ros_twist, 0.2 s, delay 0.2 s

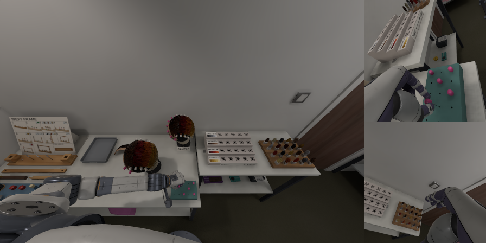R 456 -427 774, 0 0 -100, 100 0 0, 96, tips 15 -12 123, 21 106 124, 4 106 125, -13 107 122, -28 104 102. L 369 95 85, 4 -4 -100, -69 72 -5, 1, tips 16 -35 124, 16 -57 126, 7 -45 65, -10 -42 58, -22 -41 52. Base. Head 13 44. Camera 130 19 855, 70 17 -70, 23 -97 0

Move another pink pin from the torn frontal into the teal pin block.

right_twist: {linear: {x: 0.000, y: 0.000, z: 0.000}, angular: {x: 0.00, y: 0.00, z: 0.00}}
right_gripper: {position: 0.096}
right_thumb: {thumb_x: 0.000, thumb_y: 0.000, thumb_z: 0.000}
right_index: {index_x: 0.000, index_y: 0.000, index_z: 0.000}
right_middle: {middle_x: 0.000, middle_y: 0.000, middle_z: 0.000}
right_ring: {ring_x: 0.000, ring_y: 0.000, ring_z: 0.000}
right_little: {little_x: 0.000, little_y: 0.000, little_z: 0.000}
left_twist: {linear: {x: -0.002, y: 0.000, z: -0.012}, angular: {x: 0.00, y: 0.02, z: 0.00}}
left_gripper: {position: 0.000}
left_thumb: {thumb_x: 0.000, thumb_y: 0.000, thumb_z: 0.000}
left_index: {index_x: 0.000, index_y: 0.000, index_z: 0.000}
left_middle: {middle_x: 0.000, middle_y: 0.000, middle_z: 0.000}
left_ring: {ring_x: 0.000, ring_y: 0.000, ring_z: 0.000}
left_little: {little_x: 0.000, little_y: 0.000, little_z: 0.000}
cmd_vel: {linear: {x: 0.000, y: 0.000}, angular: {z: 0.00}}
head: {pan: 0.00, tilt: 0.00}
